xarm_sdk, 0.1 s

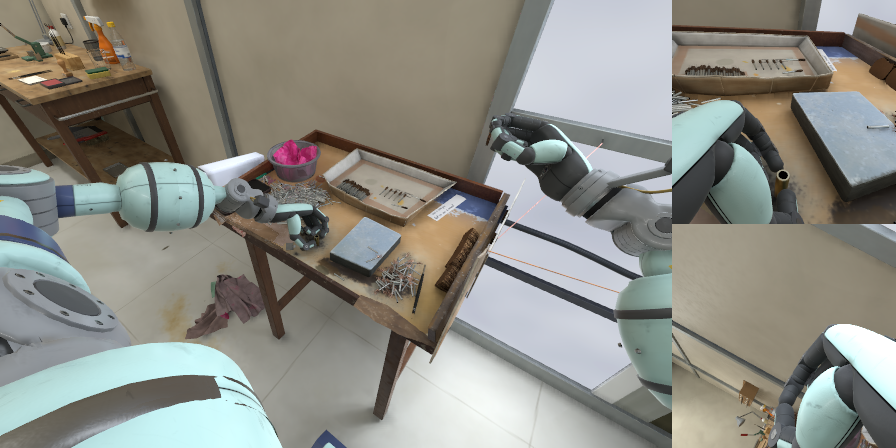R 564 124 335, -35 92 20, 94 34 6, 0, tips 18 38 106, 19 51 108, 6 44 64, -10 42 57. L 494 385 6, 0 -63 -78, -100 0 1, 9, tips 18 -30 107, 18 -64 108, 7 -43 74, -10 -40 66. Camera 115 50 519, 59 45 -67, 60 -80 -1
right.set_servo_cartesian([564.1, 124.5, 334.6, 17.3, -78.1, -86.9])
right.set_gripper_position(0)
right.move_thumb(17.9, 38.4, 106.4)
right.move_index(19.1, 51.3, 107.9)
right.move_middle(6.3, 44.5, 64.0)
right.move_ring(-10.1, 42.3, 57.1)
left.set_servo_cartesian([493.9, 385.3, 5.9, 179.6, -38.7, -89.8])
left.set_gripper_position(81)
left.move_thumb(17.8, -29.6, 106.7)
left.move_index(17.7, -64.3, 107.5)
left.move_middle(6.5, -43.3, 74.1)
left.move_ring(-9.8, -40.0, 65.7)

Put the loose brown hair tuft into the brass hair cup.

right.move_thumb(18.4, 41.5, 104.5)
right.move_index(19.7, 47.1, 105.0)
right.move_ring(-10.0, 41.5, 57.6)
left.set_servo_cartesian([493.5, 385.4, 5.8, 179.6, -38.7, -89.8])
left.set_gripper_position(59)
left.move_thumb(17.8, -32.6, 105.7)
left.move_index(18.2, -61.3, 107.6)
left.move_middle(6.5, -43.3, 74.2)
left.move_ring(-9.9, -39.9, 65.8)
